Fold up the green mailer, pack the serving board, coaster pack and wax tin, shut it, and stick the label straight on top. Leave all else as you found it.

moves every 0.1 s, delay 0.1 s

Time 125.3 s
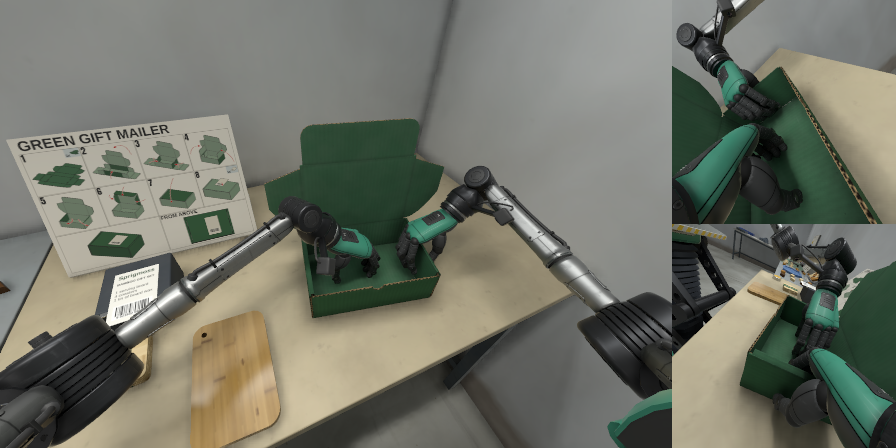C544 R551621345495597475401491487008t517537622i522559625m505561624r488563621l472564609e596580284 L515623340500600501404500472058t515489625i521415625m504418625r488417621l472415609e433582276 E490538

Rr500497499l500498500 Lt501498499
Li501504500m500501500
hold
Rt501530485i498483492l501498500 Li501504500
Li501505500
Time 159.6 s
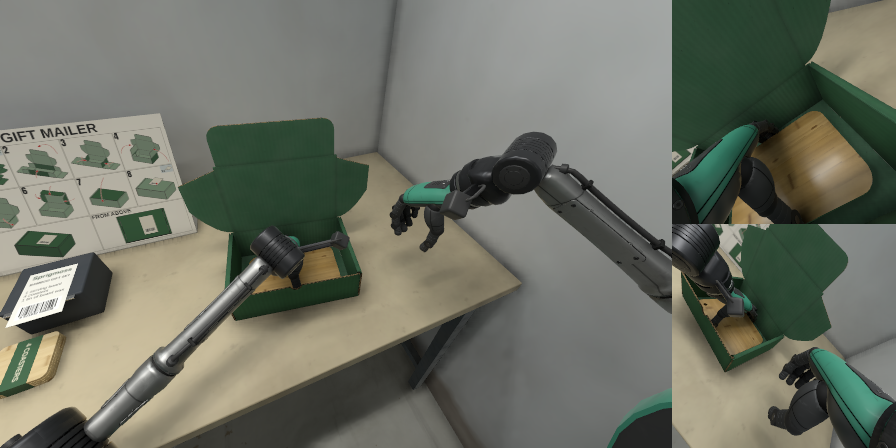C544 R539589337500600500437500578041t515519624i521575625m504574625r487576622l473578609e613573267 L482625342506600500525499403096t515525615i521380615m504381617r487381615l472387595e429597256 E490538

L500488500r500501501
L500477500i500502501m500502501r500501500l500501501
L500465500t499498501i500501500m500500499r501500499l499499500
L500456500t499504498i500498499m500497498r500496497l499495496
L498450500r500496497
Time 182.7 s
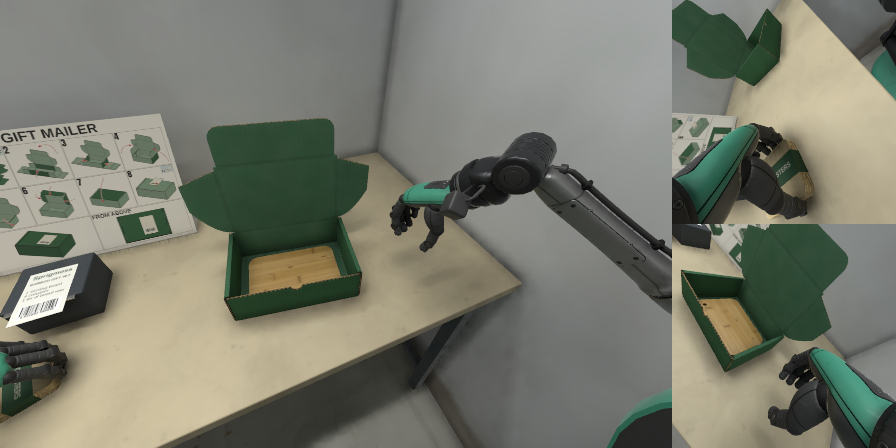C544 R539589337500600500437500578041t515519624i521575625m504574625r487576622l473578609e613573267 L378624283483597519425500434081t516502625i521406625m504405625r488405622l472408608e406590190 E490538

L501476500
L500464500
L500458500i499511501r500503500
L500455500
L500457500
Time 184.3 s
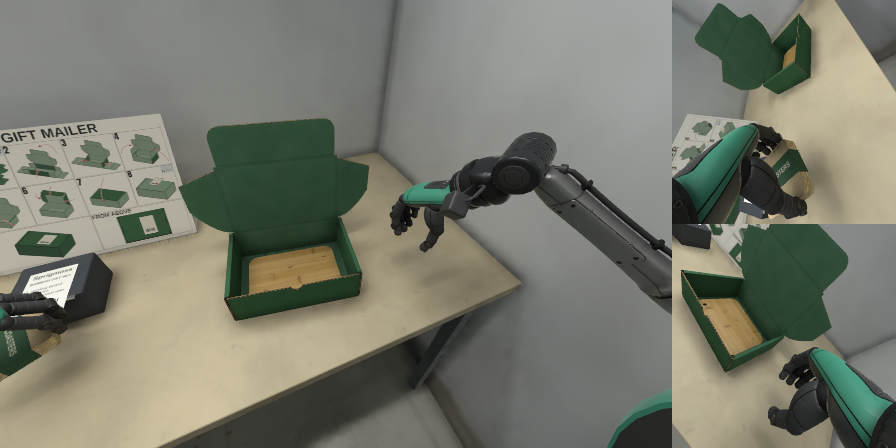C544 R539589337500600500437500578041t515519624i521575625m504574625r487576622l473578609e613573267 L395600292479597515439499421081t516502625i521405625m504404625r487405622l472408608e401587193 E490538

L549498528501485499500
L549498528501484499500
L549497527501484500500t498484501r501503500
L550497527501484500500e493505542
L550498528502485500500e500510550
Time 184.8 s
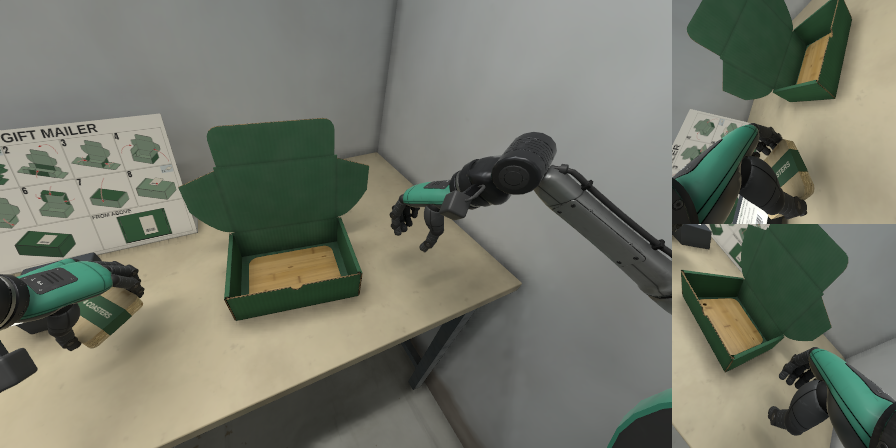C544 R539589337500600500437500578041t515519624i521575625m504574625r487576622l473578609e614573267 L419599305476597508462498407081t515502625i521405625m504404625r488405621l472408608e396588208 E490538

L549498528501485499500e510515556
L548498528501485500500e520516559
L549498527501484500500
L549498527501485500500
L549498527501485499500
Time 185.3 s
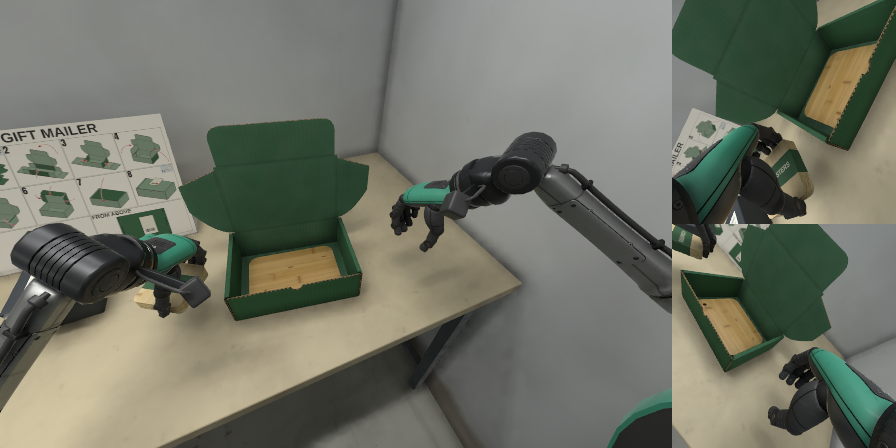C544 R539589337500600500437500578041t515519624i521575625m504574625r487576622l473578609e613573267 L443599318474597502489499401081t515501625i521405625m504404625r488405621l472408608e407595237 E490538

L549498527501485500500t500484501i500512501r500504500
L549498526500485500500
L549498527500485500500
L548498527501485500500
L545498525501486500500
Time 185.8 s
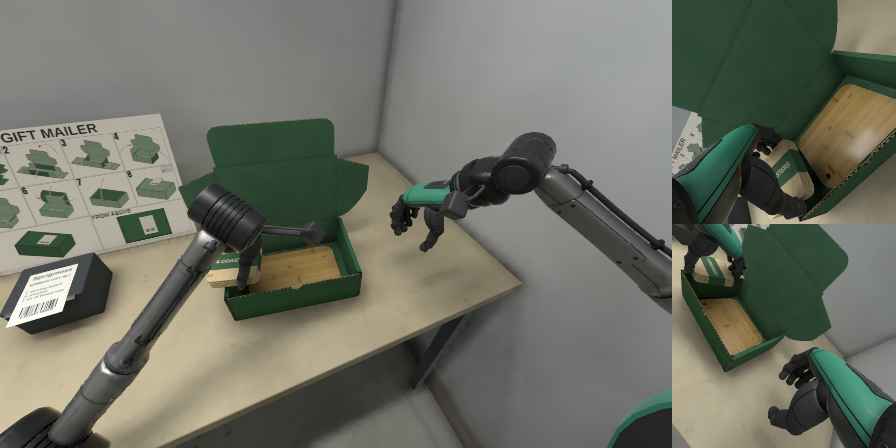C544 R539589337500600500437500578041t515519624i521575625m504574625r487576622l473578609e613573267 L465598330475597496513499401081t515502625i521406625m504404625r488405621l472408608e426596256 E490538

L530498515501491500500
L512499506
hold
hold
hold
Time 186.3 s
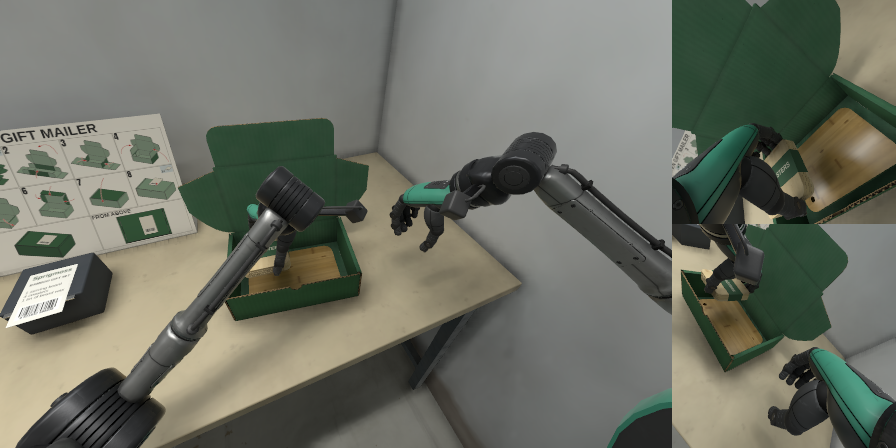C544 R539589337500600500437500578041t515519624i521575625m504574625r487576622l473578609e613573267 L475598336475597494523500403081t515502625i521406625m504404625r488406621l472408608e439593265 E490538

hold
L499504504t501484501r500504501
L497508509
L496511512
L497513511
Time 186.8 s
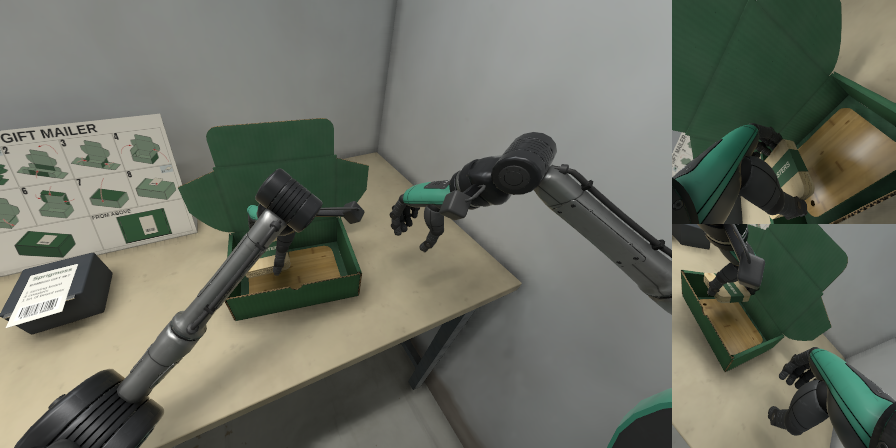C544 R539589337500600500437500578041t515519624i521575625m504574625r487576622l473578609e613573267 L474601339475597494523500403081t516502625i521406625m504405625r487406622l472408608e438593265 E490538

L498523507
L499533502r501502500
L500535500
L500532499
L499524500
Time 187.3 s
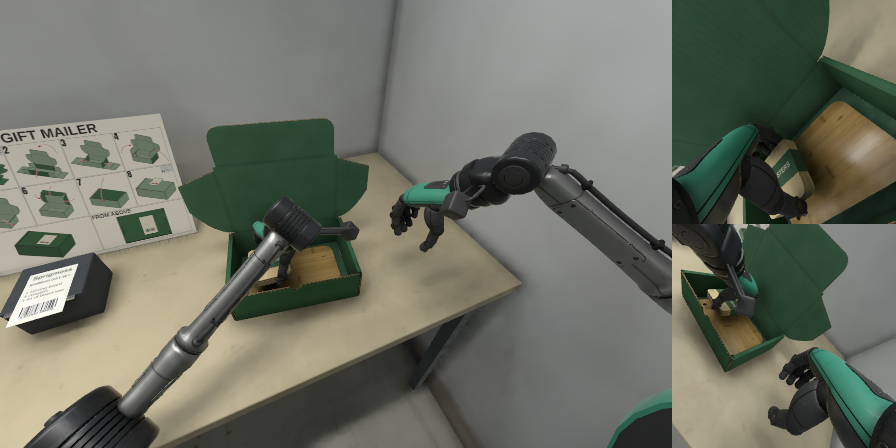C544 R539589337500600500437500578041t515519624i521575625m504574625r487576622l473578609e613573267 L474614340475597494523500403081t516502625i521406625m504405625r488406622l472408608e438596261 E490538

L500518500
L500509500
hold
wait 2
L500500500t499492501i500506501m500501500r500502500
Lt501500500i500501500m500501500r500501500
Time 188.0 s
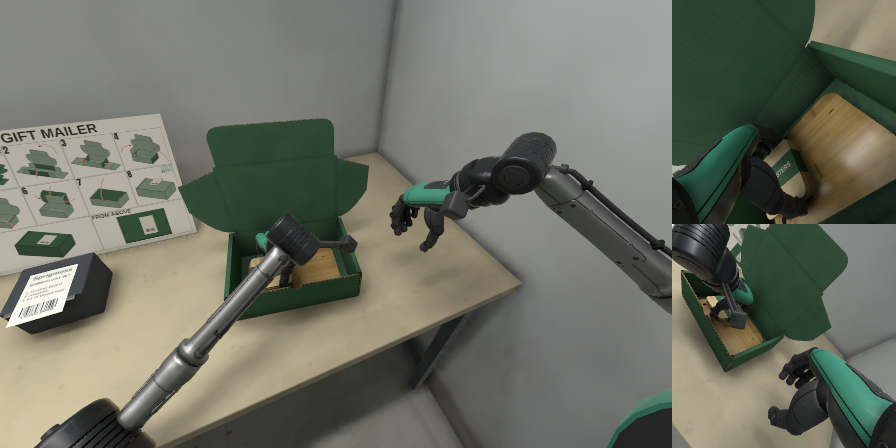C544 R539589337500600500437500578041t515519624i521575625m504574625r487576622l473578609e613573267 L474620340475597494523500403082t516502625i521406625m504405625r488405622l472408608e437598258 E490538

Lt500501500i500499500m500499500r500499500l500499500
Lt500501500i500498500m500498500r500498500l500498499
Lt500501500i500498500m500497500r500497500l500497499
Lt500502500i500497500m500497500r500497500l500496498
Lt500503500i500497500m500496500r500496500l499495498
Lt500502500i500496500r500496500l500494497
Lt499501500l500493497
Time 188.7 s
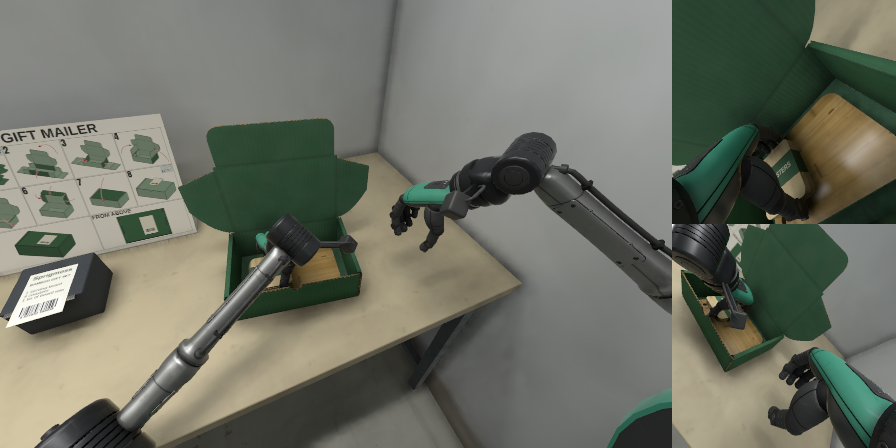C544 R539589337500600500437500578041t515519624i521575625m504574625r487576622l473578609e613573267 L474620340475597494523500403091t516506624i521401625m504401625r488401622l472406607e437598258 E490538

hold
hold
L500499500
L500494500e497497504
L500485500
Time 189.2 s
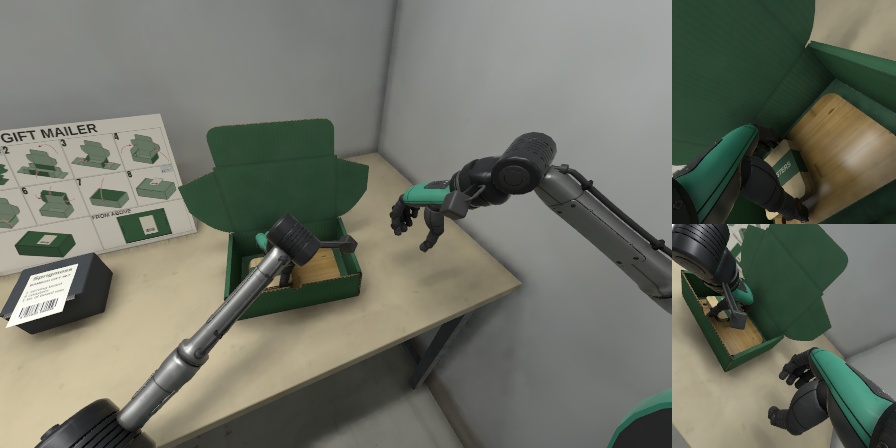C544 R539589337500600500437500578041t515519624i521575625m504574625r487576622l473578609e613573267 L474619340475597494523500403094t515507624i521398625m504399625r488398622l473400605e437598259 E490538

L500475499r499500500
L500468499
L497464498500501499500
L492463495500503498500
L480468489500505495500e477495500
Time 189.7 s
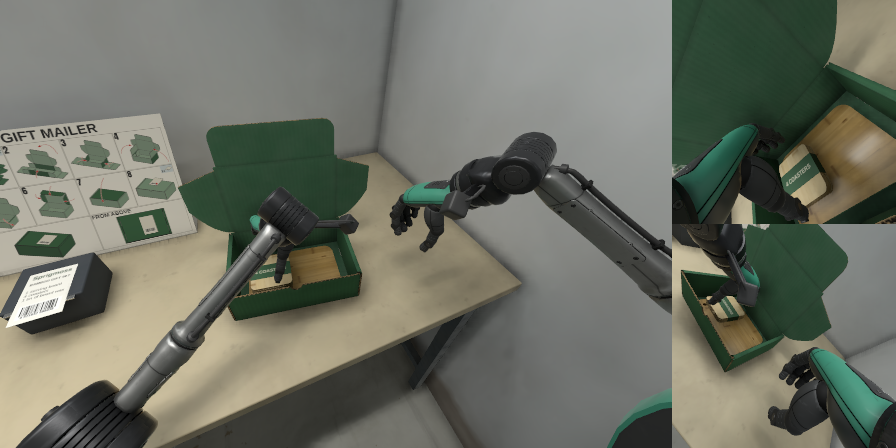C544 R539589337500600500437500578041t515519624i521575625m504574625r487576622l473578609e613573267 L473606340476597494522500403094t515508624i521398625m504399625r487398622l473400605e437595262 E490538

L469477481500508492500e460498488
L460483476500510490500e454502475
L458486474501511489500
L458486474501511488500
L459486474500511489500
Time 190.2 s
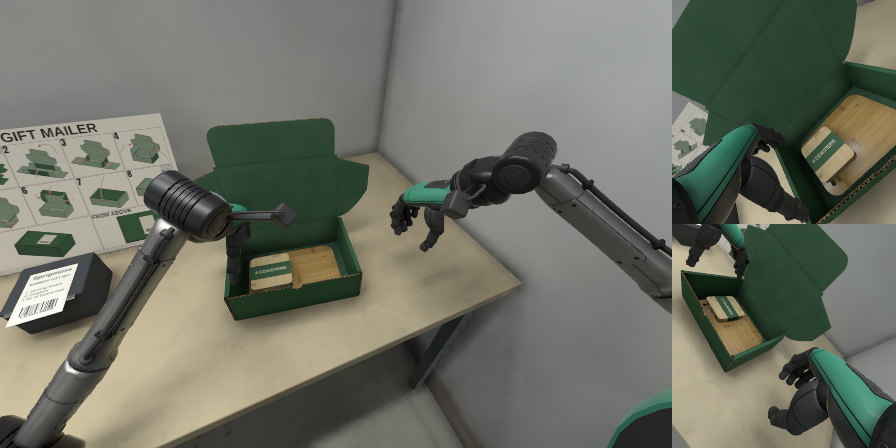C544 R539589337500600500437500578041t515519624i521575625m504574625r487576622l473578609e614573267 L457596330490600499507499400094t515507624i521398625m504399625r487398622l473400605e421595255 E490538

L468488480500509492500
L483494490
L495499498500501498500
hold
hold
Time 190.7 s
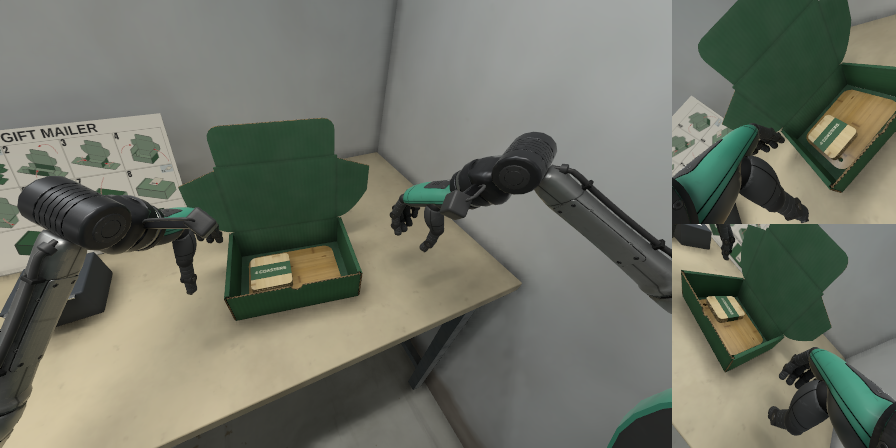C544 R539589337500600500437500578041t515519624i521575625m504574625r487576622l473578609e614573267 L447592324500600500497500400094t515507624i521398625m504399625r487398622l473400605e411596243 E490538

hold
Lt500501500r500501500
Lt500502500i501498500m501498500r500519499l500507503
Lt500503499i502497499m502497500r501549484l503534503
Lt500504499i502497499m502496500r502556459l507557483
Lm501497500r503537448l505549458
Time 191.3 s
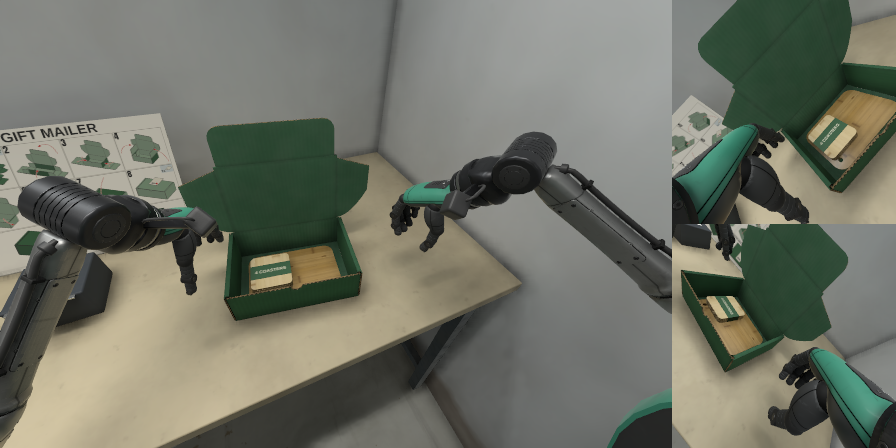C544 R539589337500600500437500578041t515519624i521575625m504574625r487576622l473578609e613573267 L447592324500600500497500400096t515510624i523397625m505397625r488436613l474425610e411596243 E490538

Lm501498500l505523456
hold
Lr500499497
L497500498t500497501i501500500m500502500r500500499l500499495
L484502488t500492502i500503500m500508500r500500499
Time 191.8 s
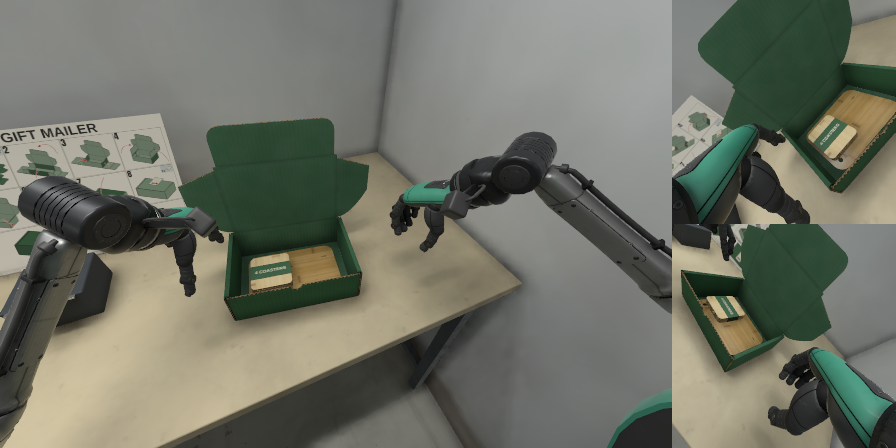C544 R539589337500600500437500578041t515519624i521575625m504574625r487576622l473578609e613573267 L447592324500600500497500400096t515512623i523398626m506394626r490460567l479462563e411596243 E490538

L468505477500501500500t500490501i500502500m500510500
L458507471t500495501i500500499m500504500
L456507470t500497500m500503500
L457507470499501500500i501496498
L458507470t500499500i500492498m500501500
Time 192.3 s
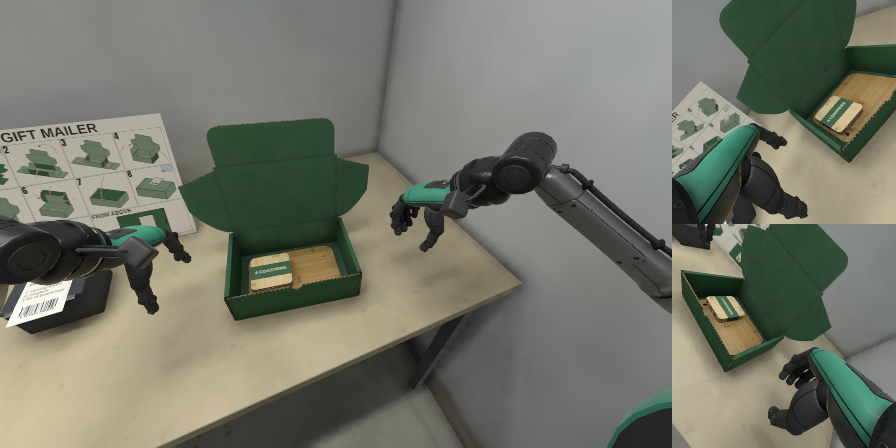C544 R539589337500600500437500578041t515519624i521575625m504574625r487576622l473578609e614573267 L430595312501600500496500400084t515503625i523405627m506403626r490460566l479461560e404595222 E490538

L457507471499501501500t500494501i500496499m500503500r500500499l500500499e501499457
L457507471500501501500t500500499i500497499m500501500r500499500l501500500
L457507471t500501499i500501499m500500499r500500501
L457507470499501500500i500501499m500499500r500500501
L457507470i500502499
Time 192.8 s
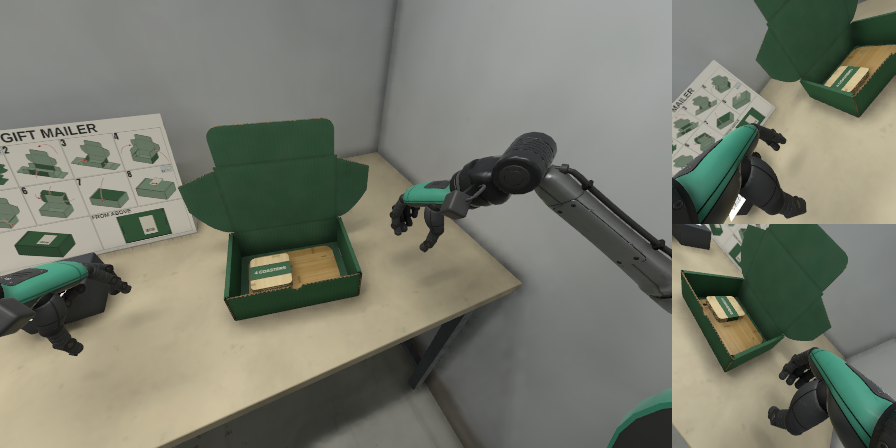C544 R539589337500600500437500578041t515519624i521575625m504574625r487576622l473578609e613573267 L409598298500600500494500400083t515501624i523402626m506405625r490460566l479461560e406595202 E490538

L457508471499501500500i500502500
L457508471499501501500
L457507471
L458506470499501500500
L458507470
